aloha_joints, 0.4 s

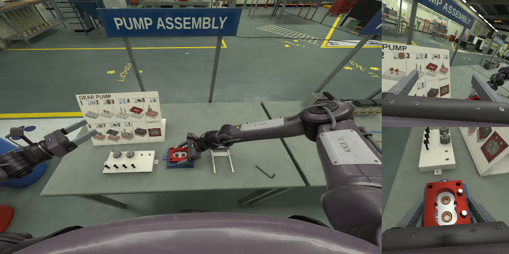R joints 82 31 -126 95 -7 13 -116, 443 43 50, 1 75 -66, 100 -1 0, 92. L joints -24 38 47 104 -65 31 -131, 458 393 280, 75 -65 -8, -62 -75 24, 110. Torso joints 852. Base. Camera 131 -1 676, 62 -3 -78, -4 -100 0
[-0.410, 0.670, 0.813, 1.820, -1.130, 0.539, -2.294, 1.00, 1.428, 0.543, -2.191, 1.656, -0.125, 0.220, -2.023, 0.83, 0.852, 0.000, 0.000, 0.000]

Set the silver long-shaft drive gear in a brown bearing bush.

[-0.463, 0.696, 0.796, 1.872, -1.109, 0.381, -2.285, 0.64, 1.535, 0.685, -2.168, 1.831, -0.190, 0.147, -1.947, 0.83, 0.852, 0.000, 0.000, 0.000]
